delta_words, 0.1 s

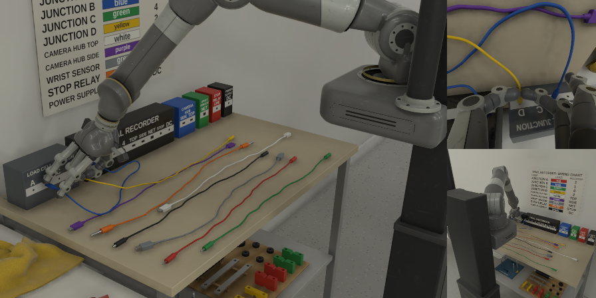R -355 710 1421, -40 91 9, -59 -18 -79, 0, tips 0 -15 158, 30 94 176, 0 8 161, -30 94 176. Base. Camera 761, 1 40 92, 100 -3 0

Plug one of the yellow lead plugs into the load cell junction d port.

R left 3 up 1 away 2 tipaway 0t500506497i500501500m500491495r500500500 B500500500
